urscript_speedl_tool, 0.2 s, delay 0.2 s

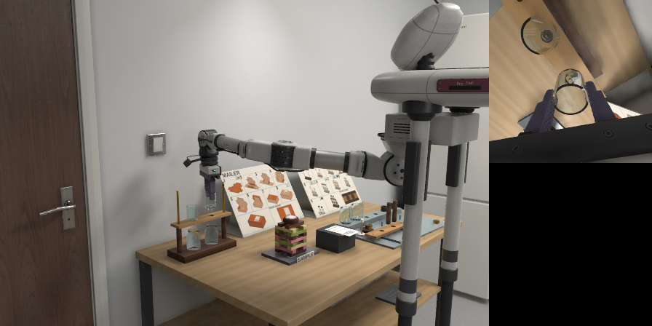R -137 418 1706, 1 100 0, -38 0 93, 44. Base. Camera 1419, 0 17 99, 100 1 0

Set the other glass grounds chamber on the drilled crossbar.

speedl(in_tool([0.000, 0.001, 0.037, -0.03, -0.01, 0.00]), a=5)
rq_move(174)
set_base([0.000, 0.000, 0.00])
